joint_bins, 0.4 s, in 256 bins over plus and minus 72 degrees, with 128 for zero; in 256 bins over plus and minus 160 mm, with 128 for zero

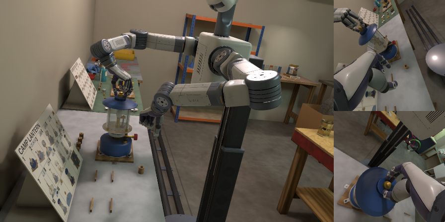R joints 90 8 -96 70 125 -101 -116, 475 3 1131, 0 0 -100, -100 3 0, 29, tips 15 25 124, 24 69 126, 6 69 126, -10 40 66, -21 39 59. L joints 34 91 -56 129 105 -44 -50, 344 277 1062, 0 0 -100, -27 96 0, 27, tips 15 -18 125, 15 -76 125, 6 -43 74, -10 -40 66, -21 -39 60. Torso joints 861. Base. Camera 506 1325 1538, -18 -93 -33, -98 14 15

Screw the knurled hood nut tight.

128 128 128 128 128 128 128 44 128 132 128 128 120 128 128 122 128 128 128 128 128 128 128 128 128 128 128 128 128 128 71 128 128 128 128 128 128 128 128 128 128 128 128 128 128 128 128 128 128 128
